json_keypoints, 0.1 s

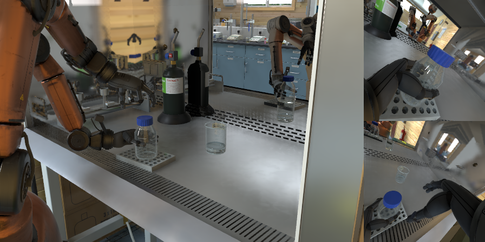R 487 9 206, 34 11 -93, 60 -79 13, 76, tips 13 -5 105, 19 83 105, 5 83 105, -8 34 55. L 545 36 69, 27 -96 -13, -96 -27 2, 55, tips 14 -6 104, 18 -73 105, 4 -73 105, -10 -75 102. Camera -122 -777 475, 67 67 -31, 70 -71 -1
{"right": {"points": [446.8, -4.0, 318.1, 458.7, 46.8, 199.9, 516.1, -28.5, 211.9], "thumb": [12.5, -4.9, 104.7], "index": [19.4, 83.4, 104.9], "middle": [4.9, 83.1, 105.1], "ring": [-8.4, 33.7, 55.3]}, "left": {"points": [512.9, 151.1, 83.9, 509.0, 26.3, 69.4, 580.7, 46.5, 68.1], "thumb": [13.7, -5.9, 103.8], "index": [18.3, -73.2, 105.0], "middle": [4.1, -72.8, 105.1], "ring": [-10.5, -74.7, 102.1]}}

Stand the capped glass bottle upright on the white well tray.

{"right": {"points": [447.0, -3.7, 318.0, 458.8, 47.1, 199.8, 516.4, -28.4, 211.8], "thumb": [12.4, -5.3, 104.4], "index": [19.3, 83.9, 105.2], "middle": [4.8, 83.5, 104.6], "ring": [-8.4, 33.8, 54.8]}, "left": {"points": [513.1, 152.5, 83.6, 515.9, 29.6, 69.0, 574.4, 46.1, 67.7], "thumb": [13.7, -14.9, 103.3], "index": [17.8, -68.7, 105.5], "middle": [4.1, -69.8, 105.1], "ring": [-10.5, -73.7, 102.6]}}
